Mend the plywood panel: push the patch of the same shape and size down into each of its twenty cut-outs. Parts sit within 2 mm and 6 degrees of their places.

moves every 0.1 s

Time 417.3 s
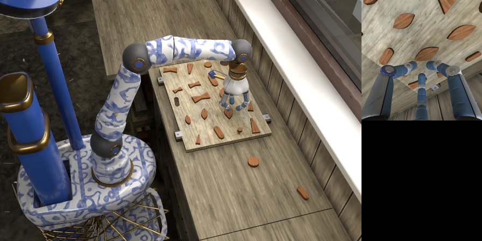C549 R547769504500600500583500556024t500480646i517510646m483510646e467705493

B500483500
B500468500
B500460500
B500462500
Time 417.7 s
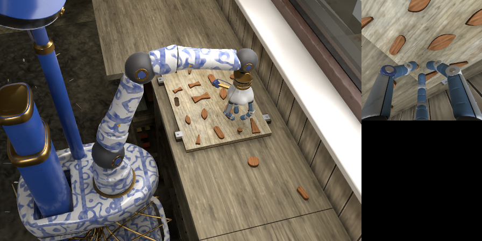C549 R551769490500600500583500556024t500480646i517510646m483510646e470705482

B500472501
hold
hold
hold
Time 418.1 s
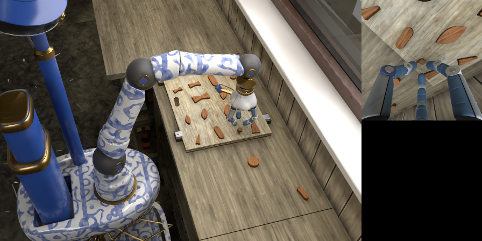C549 R552769486500600500583500556024t500480646i517510646m483510646e472705475

hold
hold
hold
B500504500
